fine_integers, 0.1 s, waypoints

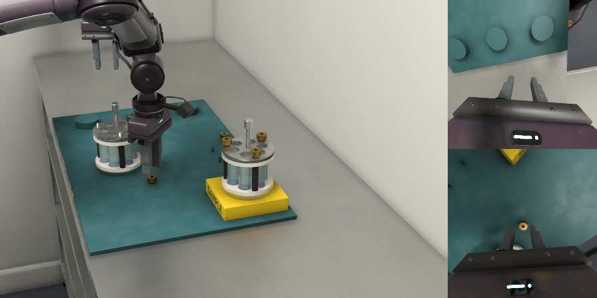R 458 -107 52, 0 0 -100, -65 -76 1, 32. L 449 335 131, 0 0 -100, -96 29 0, 35. Base. Camera 173 -1420 748, 29 85 -44, 95 -32 0
45779,-10652,5158,29453,-10796,-51,3186,44883,33544,13098,18660,-25222,2,3531,0,0,0

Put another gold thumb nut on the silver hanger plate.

45717,-10812,5079,29436,-10942,-23,3186,44927,33198,13155,18610,-25248,50,3531,-25,44,1
